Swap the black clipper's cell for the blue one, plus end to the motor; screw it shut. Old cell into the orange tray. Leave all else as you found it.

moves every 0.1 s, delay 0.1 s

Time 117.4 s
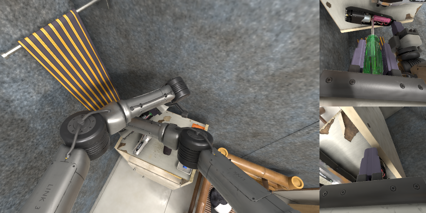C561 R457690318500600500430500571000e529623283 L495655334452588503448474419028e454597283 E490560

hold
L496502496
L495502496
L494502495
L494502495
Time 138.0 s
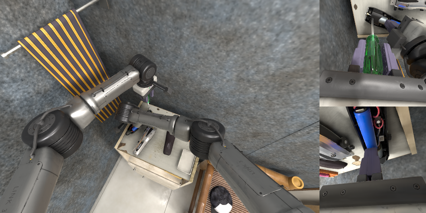C561 R479684334527593526430500572000e538620289 L487647346501600499441500419028e436595283 E490560

R498505497
R498505497
R498505498
R499505498
hold
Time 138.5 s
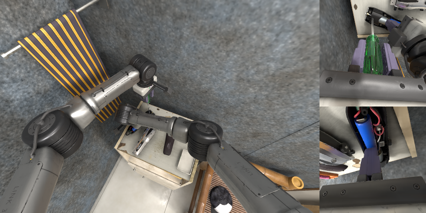C561 R478686334527592527430500572000e536620288 L487647346501600499441500419028e436595283 E490560

hold
R499498497499500501540 L500504499
R500493497500499500540 L501502500
R506485494501496499540 L502499501
R512479490502493499540 L502495503
R522480482503488499540 L500492506
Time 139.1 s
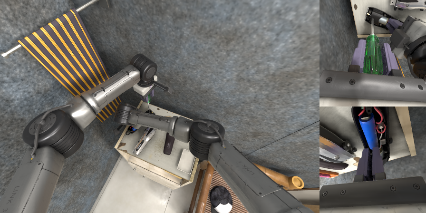C561 R479682332526592528428499569014e543620290 L488647346500600499441500419028e437594283 E490560

R530484473503484498536e551499510 L496492507
R538492465503482497500e556500506 L491495508
R541498461504483497500e554501502 L488497509
R541506461504484497500e549504497 L485497510
R538511464503485497500e543504494 L485497509
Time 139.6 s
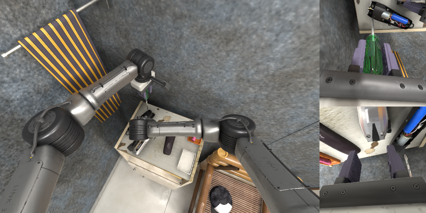C561 R496676316519589541411498546054e570621293 L484644351500600499441500419028e437592284 E490560

R533516469502488498500e535505492 L488497507
R527518474502490498500 L491499506
R520516481501493499500 L495500503
R512511488501495499500
R506505494 L499499501
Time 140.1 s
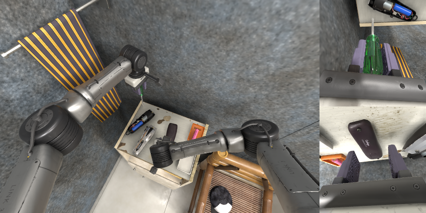C561 R511684302513587548404500527054e583623289 L479643353500600499441500419028e436591284 E490560

hold
hold
hold
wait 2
R499500501
hold
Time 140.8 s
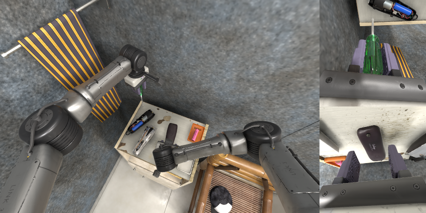C561 R512684301514586548404500527054e584623289 L479643354500600499441500419028e437591284 E490560

hold
R500500501
hold
L500500500
R501504502500499500500
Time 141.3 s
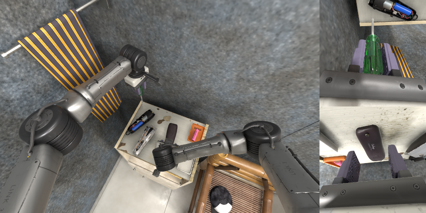C561 R511684302514586548404500527054e584623289 L479643354500600499441500419028e437591284 E490560

R501508504
R502511506500498500500
R501512506
R501511505
R500507502
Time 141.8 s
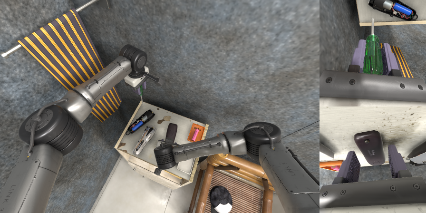C561 R512689304513586549403500525054e584624288 L479643354500600499441500419028e437591284 E490560

R500503501
hold
hold
R500500500500500500476
hold
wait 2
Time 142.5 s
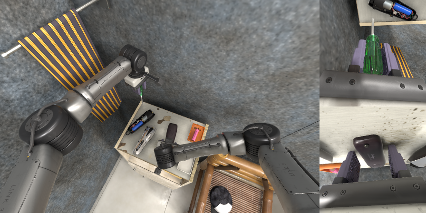C561 R512690304512586549403500525052e584625287 L479643354500600499441500419028e437591284 E490560

hold
hold
hold
hold
R500495500e501495503
R500489500e502493505
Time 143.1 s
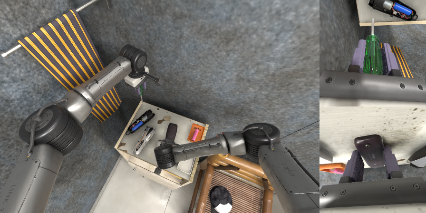C561 R512690304512586549403500525039e584624288 L479643354500600499441500419028e437591284 E490560

R500480500e503490506
R499473501
R492472505500503500500
R484477511500507500500
R471486517500511500500
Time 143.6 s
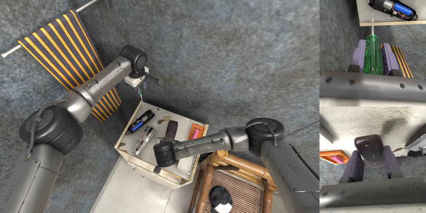C561 R510679306514586548404500528039e582620291 L479643354500600499441500419028e437591284 E490560

R462493522500514500500e455501506
R456497525500516500500e447502504
R455498527500517500500e443501501
R455500527500517500500e441500497
R455500527501517500500e439496493
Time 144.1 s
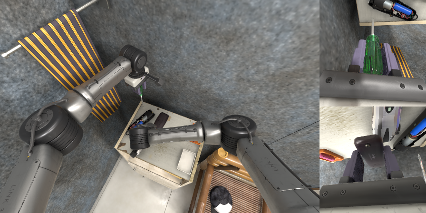C561 R487676319528587541417501555039e554621292 L479643354500600499441500419028e437591284 E490560

R458502525501515501500e440494490
R463504521501513501500e445493487
R475509514500509500500e458496487
R485513508500506500500e470499488
R494513504e485501492
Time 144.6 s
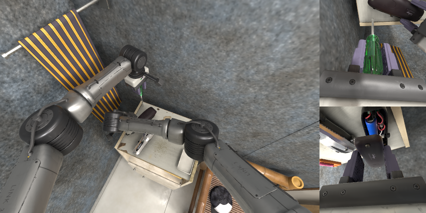C561 R471678328536587535430501571039e529618286 L479643354500600499441500419028e437591284 E490560

R499509502
R501505501
hold
hold
hold
